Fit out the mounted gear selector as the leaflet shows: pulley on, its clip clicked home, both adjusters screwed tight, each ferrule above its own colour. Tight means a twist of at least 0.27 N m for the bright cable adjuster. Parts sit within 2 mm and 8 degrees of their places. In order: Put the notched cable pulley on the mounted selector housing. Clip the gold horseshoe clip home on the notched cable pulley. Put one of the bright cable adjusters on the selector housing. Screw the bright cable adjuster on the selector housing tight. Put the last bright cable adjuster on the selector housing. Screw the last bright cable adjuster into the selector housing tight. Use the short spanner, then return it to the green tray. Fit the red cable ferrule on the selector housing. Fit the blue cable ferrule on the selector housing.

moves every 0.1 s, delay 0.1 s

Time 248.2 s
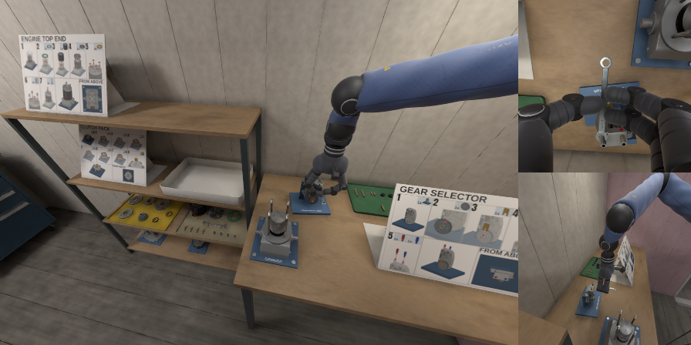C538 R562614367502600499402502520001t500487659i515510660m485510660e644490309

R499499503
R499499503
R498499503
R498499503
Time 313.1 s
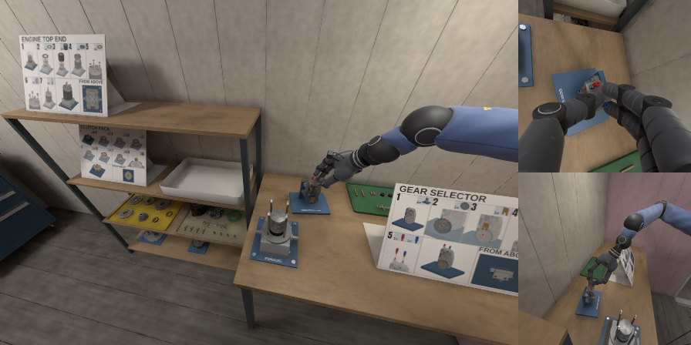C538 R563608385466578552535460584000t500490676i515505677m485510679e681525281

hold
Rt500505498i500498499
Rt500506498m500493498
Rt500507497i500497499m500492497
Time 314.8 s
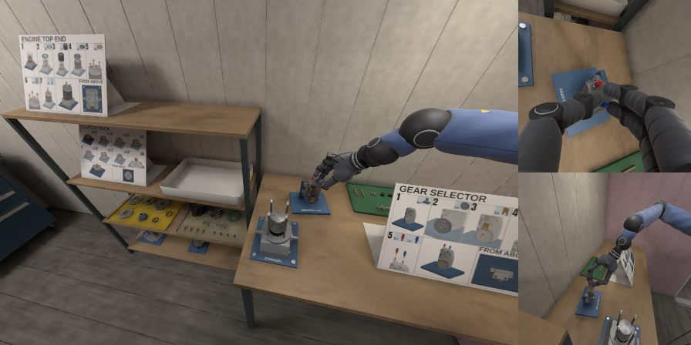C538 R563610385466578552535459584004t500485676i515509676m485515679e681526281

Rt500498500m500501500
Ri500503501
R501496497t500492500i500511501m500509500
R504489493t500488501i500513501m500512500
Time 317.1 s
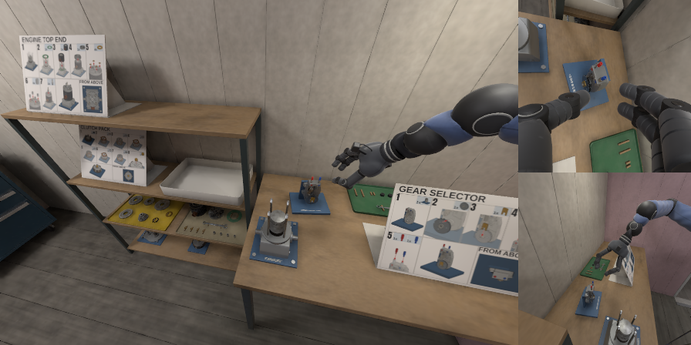C537 R574594373466578552535459584040t500468676i515530678m485530678e688521263

done
